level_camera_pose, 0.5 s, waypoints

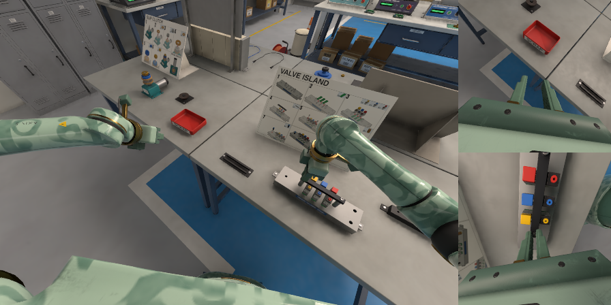R 260 509 300, -1 100 1, -33 0 -94, 8. L -252 424 407, 9 77 64, 99 1 -15, 30. Base. Camera 600, 0 78 62, 100 0 0
R565627325499600501467500406008 L437606352509577564599501485030 B500500500

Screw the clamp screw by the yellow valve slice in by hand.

R565627325500600500400500490000 L437606352509576564599501486030
